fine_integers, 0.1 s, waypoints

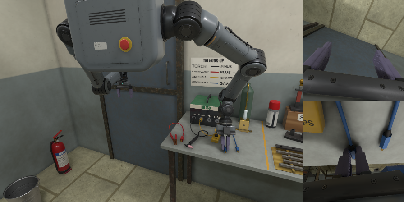R 247 -434 776, -41 -2 -91, 6 -100 0, 15. L 568 299 943, 0 0 -100, 0 100 0, 94. Base. Camera -659 -318 1379, 89 29 -34, 29 -96 -6
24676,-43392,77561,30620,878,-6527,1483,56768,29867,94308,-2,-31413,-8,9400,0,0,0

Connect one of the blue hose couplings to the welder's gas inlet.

26349,-42223,81182,30617,860,-6510,0,56774,29832,94306,-1,-31414,-4,9400,-6,16,-3
